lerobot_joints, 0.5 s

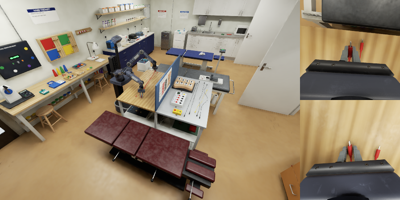R joints 13 57 5 59 -50 59 -94, 639 -389 27, 10 -32 -94, -95 -30 0, 21. L joints 24 40 0 81 -49 52 -83, 507 491 44, -1 34 -94, 100 1 0, 11. Torso joints 522. Base. Camera 1451 -1737 1270, -34 69 -64, 90 43 -2
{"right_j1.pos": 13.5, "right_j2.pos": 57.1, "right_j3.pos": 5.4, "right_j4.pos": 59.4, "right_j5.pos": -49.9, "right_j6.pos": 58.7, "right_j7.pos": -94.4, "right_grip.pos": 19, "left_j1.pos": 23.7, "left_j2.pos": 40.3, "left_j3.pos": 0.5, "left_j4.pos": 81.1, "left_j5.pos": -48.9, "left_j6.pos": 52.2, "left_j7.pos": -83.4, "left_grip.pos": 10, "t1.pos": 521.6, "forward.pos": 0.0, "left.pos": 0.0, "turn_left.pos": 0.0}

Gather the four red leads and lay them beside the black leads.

{"right_j1.pos": 13.8, "right_j2.pos": 58.4, "right_j3.pos": 4.9, "right_j4.pos": 59.1, "right_j5.pos": -50.3, "right_j6.pos": 57.7, "right_j7.pos": -94.0, "right_grip.pos": 13, "left_j1.pos": 23.7, "left_j2.pos": 40.3, "left_j3.pos": 0.5, "left_j4.pos": 81.1, "left_j5.pos": -48.9, "left_j6.pos": 52.3, "left_j7.pos": -83.4, "left_grip.pos": 0, "t1.pos": 521.6, "forward.pos": 0.1, "left.pos": 0.0, "turn_left.pos": 0.0}
